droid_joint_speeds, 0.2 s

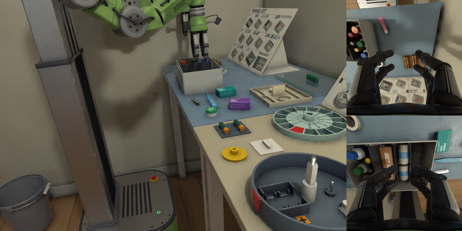R joints -28 -19 59 74 118 150 -120, 415 -24 937, 0 0 -100, -8 -100 0, 30, tips 19 -24 147, 18 23 147, -18 23 147, -18 -23 146. L joints 15 -30 88 56 62 -150 -47, 440 291 995, 0 -1 -100, 8 100 -1, 45, tips 19 30 147, 18 -30 146, -18 -31 146, -18 31 147. Torso joints 777. Base. Camera 167 -1030 1147, 10 91 -41, 98 -16 -11

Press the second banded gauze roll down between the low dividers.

[-0.12, 0.36, -0.04, -0.63, -0.46, -0.04, -0.03, 0.76, 0.000, 0.000, 0.000, 0.000, 0.000, 0.000, 0.000, 0.000, 0.000, 0.000, 0.000, 0.000, 0.00, 0.02, -0.01, -0.01, 0.00, 0.00, 0.00, 0.65, 0.000, 0.000, 0.000, 0.000, 0.000, 0.000, 0.000, 0.000, 0.000, 0.000, 0.000, 0.000, 0.000, 0.000, 0.000, 0.00]
